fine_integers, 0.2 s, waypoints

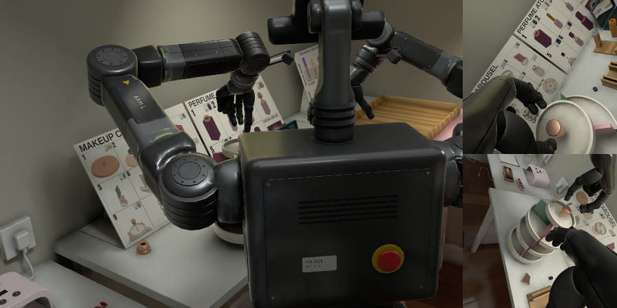R 513 -137 1081, -1 0 -100, -14 99 0, 96, tips 15 -27 114, 21 120 115, 4 121 116, -13 122 112, -28 115 94. L 514 113 1091, 1 -1 -100, -94 -35 0, 44, tips 15 -17 124, 24 -76 125, 6 -76 125, -10 -41 65, -21 -40 58. Base. Camera -756 178 1524, 93 -3 -37, -5 -100 -6
51279,-13660,108057,2234,-31205,-62,9600,1534,-2686,11445,2076,12049,11497,403,12112,11569,-1264,12171,11218,-2794,11523,9395,51370,11280,109149,25760,-17938,143,4369,1499,-1733,12439,2400,-7613,12538,635,-7591,12520,-1015,-4118,6498,-2131,-3990,5842,0,0,0

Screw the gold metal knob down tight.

51269,-13665,108058,2235,-31207,-48,9600,1548,-2705,11435,2070,12046,11500,409,12115,11563,-1259,12187,11210,-2825,11737,9196,51386,11312,110228,25767,-17935,126,4370,1468,-1679,12441,2397,-7619,12535,631,-7598,12516,-1015,-4019,6587,-2148,-3904,5897,3,-5,-1
